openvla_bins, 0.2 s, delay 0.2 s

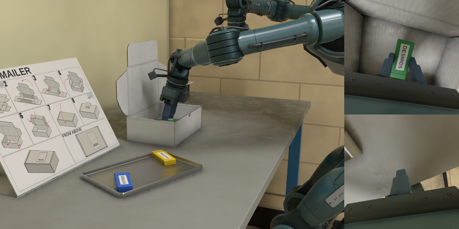R 236 -206 1610, 4 95 31, 56 -28 78, 0. L -16 17 1454, -24 91 33, 39 -22 89, 35. Base. Camera 416, 0 -97 -24

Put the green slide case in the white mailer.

128 128 128 128 128 128 0 129 133 130 128 128 128 71 128 128 128
